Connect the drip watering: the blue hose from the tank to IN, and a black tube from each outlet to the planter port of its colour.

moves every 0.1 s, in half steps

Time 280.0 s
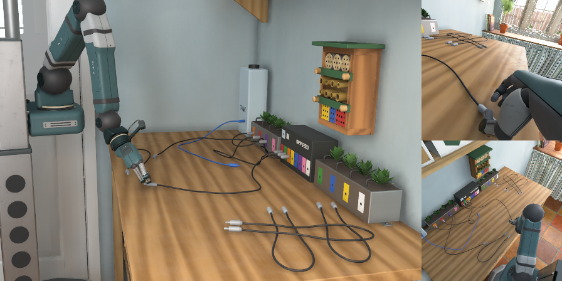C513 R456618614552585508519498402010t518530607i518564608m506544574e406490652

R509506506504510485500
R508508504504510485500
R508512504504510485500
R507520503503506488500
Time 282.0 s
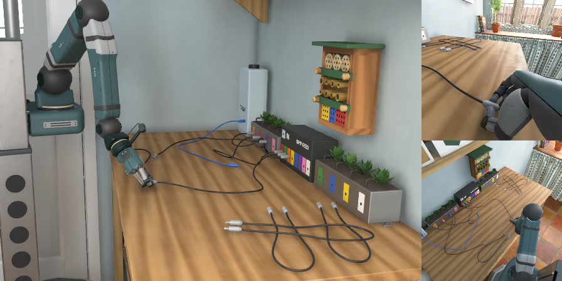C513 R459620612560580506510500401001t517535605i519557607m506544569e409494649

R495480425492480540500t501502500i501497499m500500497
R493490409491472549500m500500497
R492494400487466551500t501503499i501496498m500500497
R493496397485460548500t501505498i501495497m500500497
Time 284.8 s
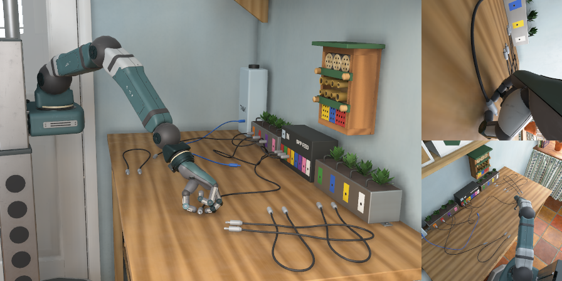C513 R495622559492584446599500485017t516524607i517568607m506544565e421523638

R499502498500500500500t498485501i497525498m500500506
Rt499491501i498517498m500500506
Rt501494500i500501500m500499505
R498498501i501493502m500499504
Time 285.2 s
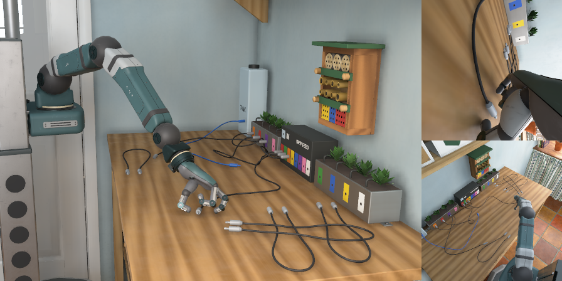C513 R495622559492584446599500485037t514513608i515586606m506544572e421523638

R500484500i501491502
R500466497t502499499m500500501
R499454488500502500500t501502499
R497452482t500503499
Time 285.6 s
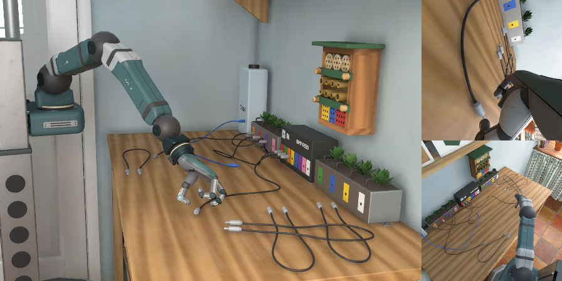C513 R495616558491584446599500484033t516513608i516579608m506544574e420519639

R496460481500502500500
R497468482500502500500
R496482488
hold
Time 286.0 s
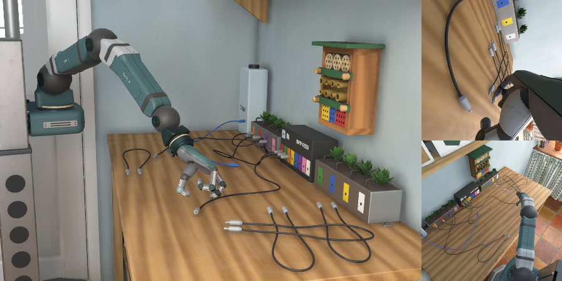C513 R495610555490584446599500483031t516515607i516579608m506544574e419517639

hold
hold
R501474502t501512499i501488500
R499450508502502499500
R493440535504504495500i501489500
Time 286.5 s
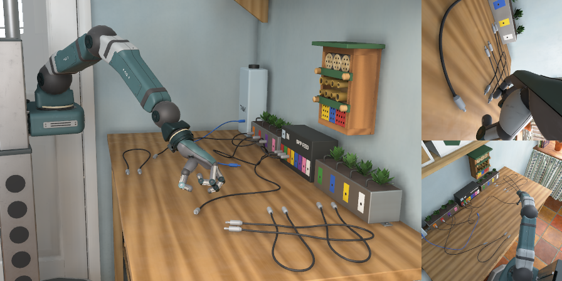C513 R495605555491584446598500483019t516523607i517570608m506544574e418514640

R487448564508506494500t501505500
R483464586511506492500t500496500i500499499
R481480600515508490500t500496500i500499500
R480490606515508490500t501500500
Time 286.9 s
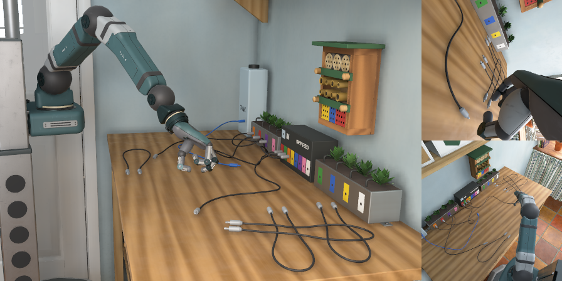C513 R491597572494588453597495478016t517524606i517566607m506544574e414499648

R481492607516506491500t501503500
R481492607516506491500t500504500
R481492607517506490500t500502499i501497499
R479492608517506490500t500501500i500499500
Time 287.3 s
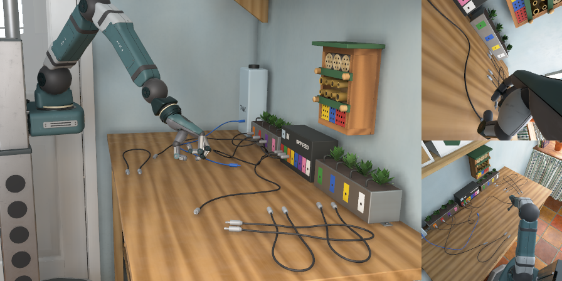C513 R487595594499593463596490473012t517527606i517565608m506544574e409487658

R481492610517504493500t500502499i500497499
R481490607517504493500t500500501i500501500
R481490607517504493500i500501500
R482492609517502493500
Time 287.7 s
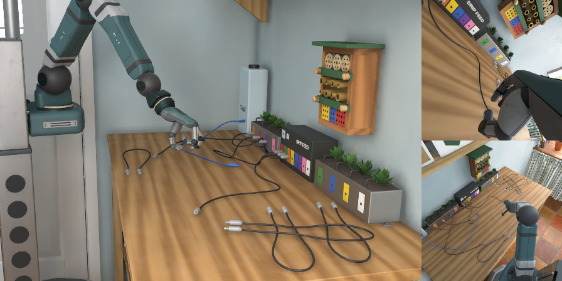C513 R483594614503596472594488469010t517529606i518564607m506544574e404479668

R482492609517502493500
R482492609518502494500
R482492609518500494500
R482492609516498496500
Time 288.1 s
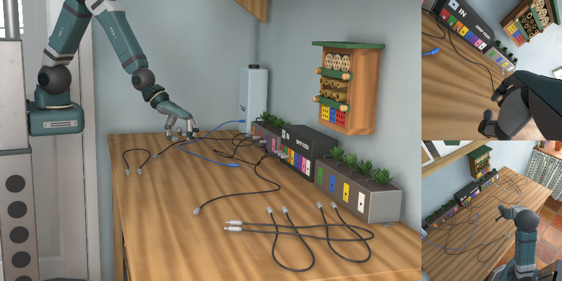C513 R479592639509599485593487466011t517528607i518565607m506544574e398474678

R482490609516498496500
R483490610519498496500
R483492610519496496500
R483492610518494497500
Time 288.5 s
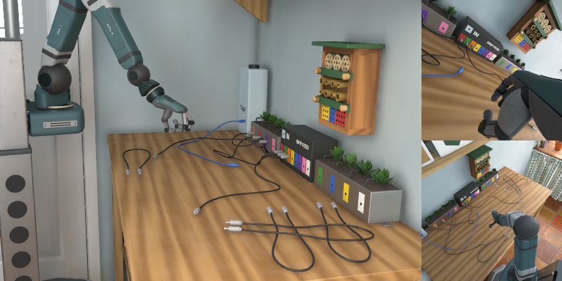C513 R475590662512599497593488466011t517528607i518565607m506544574e392470686

R483492610518494497500
R483490610519494499500
R482490612517492500500
R482492612517492500500
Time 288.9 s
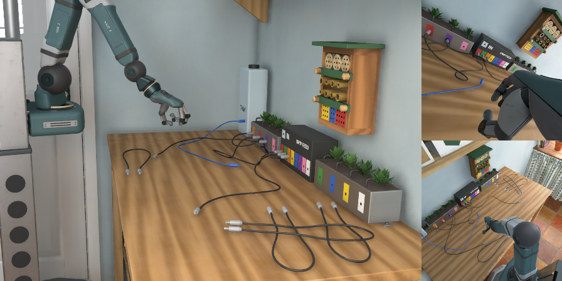C513 R471588684513599510595490469011t517528607i518565607m506544574e386467692

R482492612518490502500
R483492613518490502500
R483490613518490502500
R483490613518490504500
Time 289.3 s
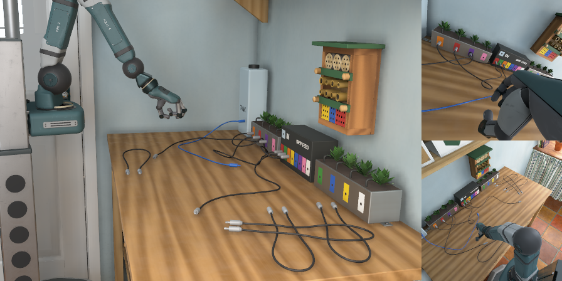C513 R467586706512597523597494475011t517528607i518565607m506544574e381466696

R483490613518488504500
R483492613516488506500
R481492614516488506500
R481490614516488506500
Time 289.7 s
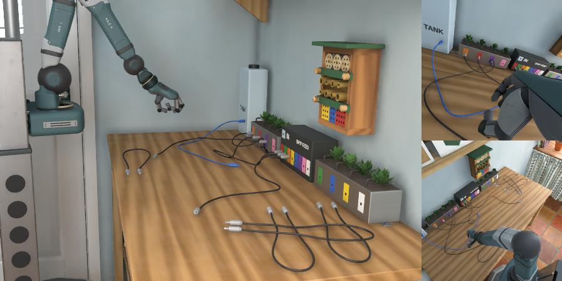C513 R463585729506594534598501482011t517528607i518565607m506544574e380466700

R480490613516490506500
R482490609516492508500
R484492600513492508500
R485494582510494507500
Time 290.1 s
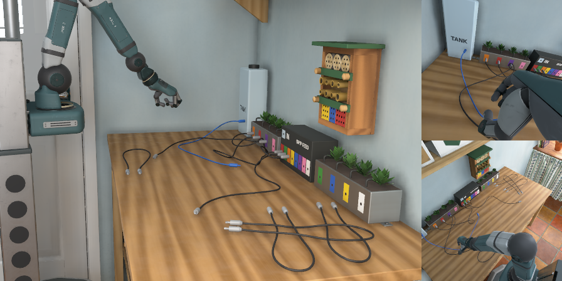C513 R459583750499590543599507489011t517528607i518565607m506544574e381466703

R489496560508496504500
R493496535
R497498517503498500500
hold
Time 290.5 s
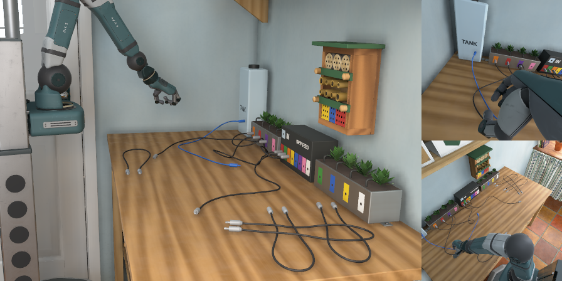C513 R457582758496588546599509491011t517528607i518565607m506544574e381466705

hold
hold
hold
B497500496
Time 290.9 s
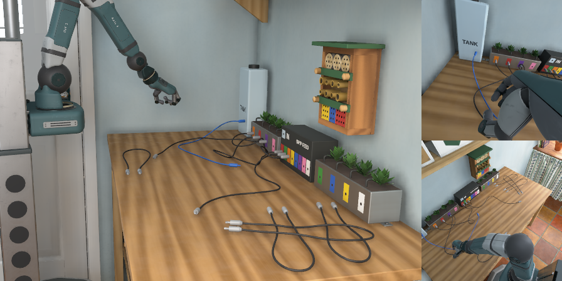C513 R457582758496588547599509491011t517528607i518565607m506544574e381466706

B489500484
B477501467
R498498497500500500500 B466502451
R499498496 B457502440
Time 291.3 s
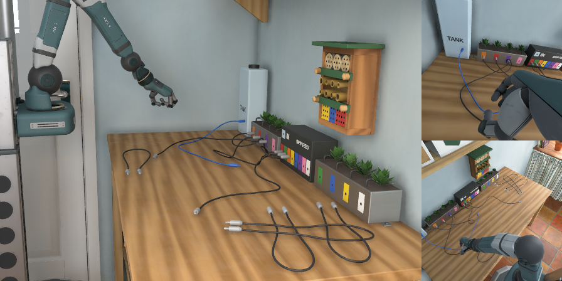C513 R455582746500588547598510483011t517528607i518565607m506544574e375466700

B452503433
R499498498 B450503429
B452503432
B457502441
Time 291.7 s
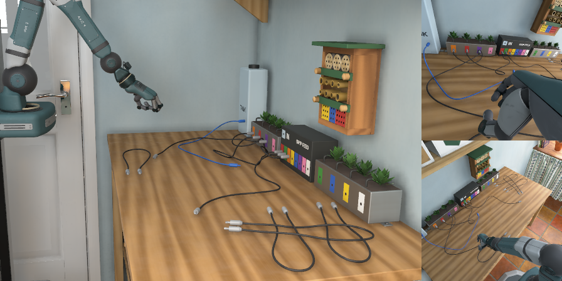C513 R445582717509588546593509464011t517528607i518565607m506544574e357466688

B465502451
B477501466
R503502500 B489501484
B497500495
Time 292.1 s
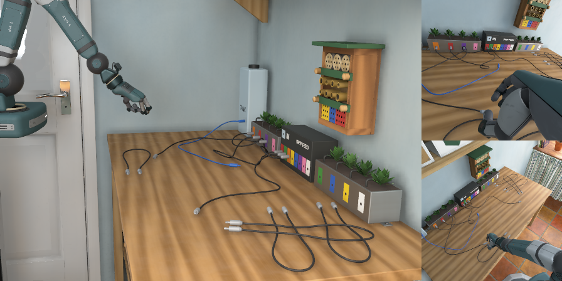C513 R437582703514588545588509454011t517528607i518565607m506544574e347466683

R502502503 B501500494
B501500486
B500500478
R500500497 B500500472
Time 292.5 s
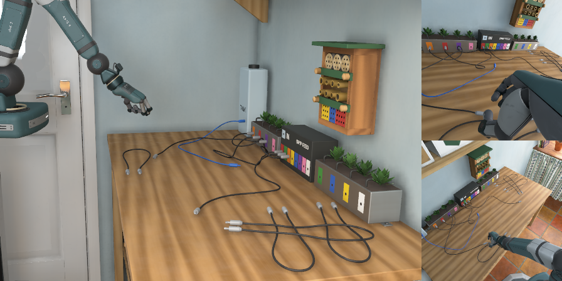C513 R438582699515588544587510451011t517528607i518565607m506544574e347466682

B500500467
B500500461
B500500455
B500500449
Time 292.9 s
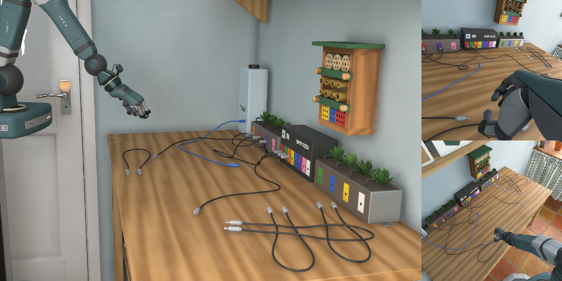C513 R439582685520589542581510442011t517528607i518565607m506544574e347466678

B500500444
R499500498 B500500439
B500500435
B500500431
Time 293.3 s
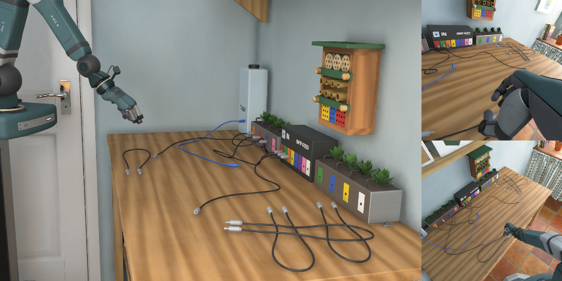C513 R438582660528589537568510427011t517528607i518565607m506544574e346466672

B500500427
B500500423
B500500420
R500500497 B500500418
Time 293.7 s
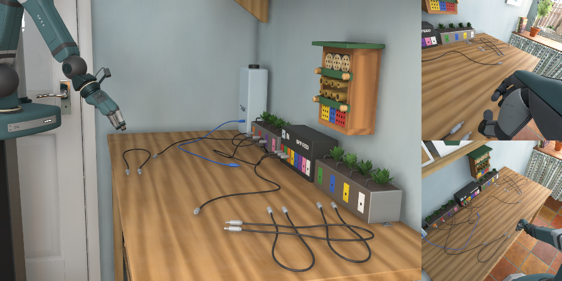C513 R430582632535589530550510414011t517528607i518565607m506544574e344466665

B500500415
B500500413
B500500412
B500500411
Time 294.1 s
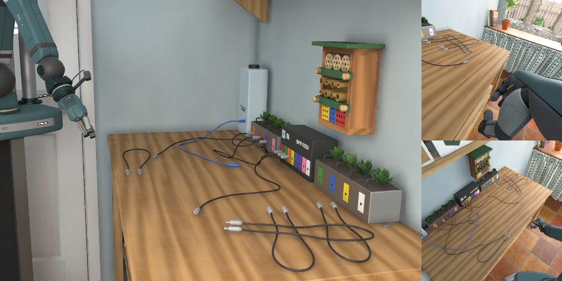C513 R416582607541589522530510405011t517528607i518565607m506544574e339467657

B500500410
B500500410
B500500411
B500500412
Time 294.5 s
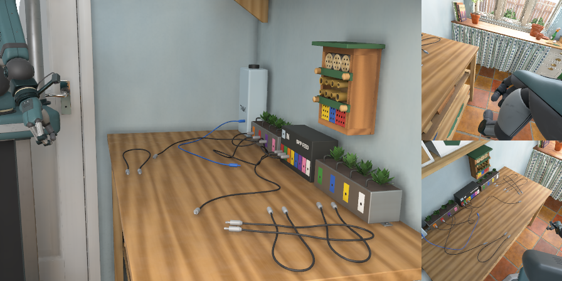C513 R391582580546589509501510400011t517528607i518565607m506544574e332467651

B500500413
B500500416
B500500419
B500500422
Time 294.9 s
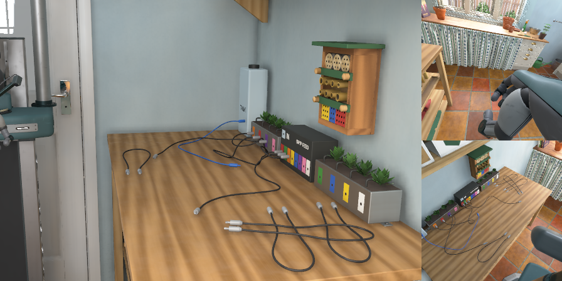C513 R368582566546589499480510403011t517528607i518565607m506544574e324467647

B500500425
B500500429
B500500432
B500500437
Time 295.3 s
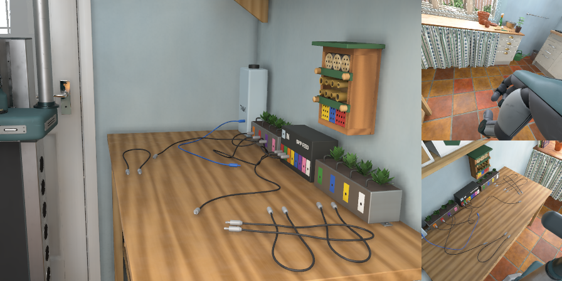C513 R339582556545589488458510410011t517528607i518565607m506544574e317467645

B500500442
R501500502 B500500448
B500500453
B500500458
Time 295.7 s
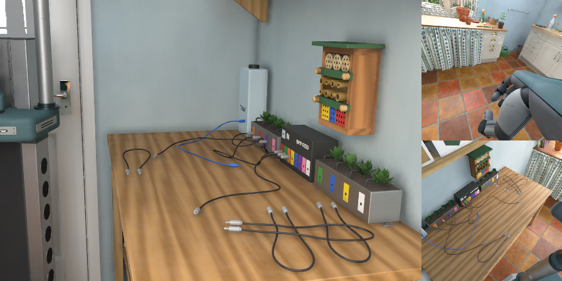C513 R323582554543588482446510416011t517528607i518565607m506544574e311466645

B500500464
B500500470
B500500477
B500500483
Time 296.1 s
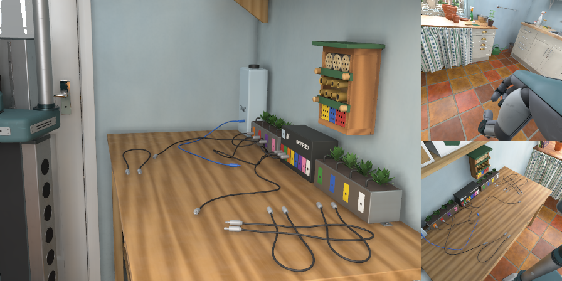C513 R310582553541588478438510422011t517528607i518565607m506544574e308466645

R502500499 B500500489
hold
B503500503
B508500511
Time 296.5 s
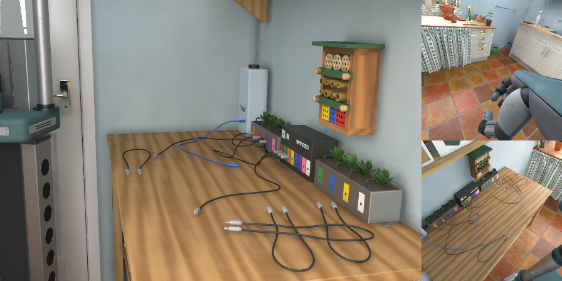C513 R310582553541588478438510422011t517528607i518565607m506544574e308467645

B513501520
R499500498 B519501528
B524501535
R502500499 B530501541
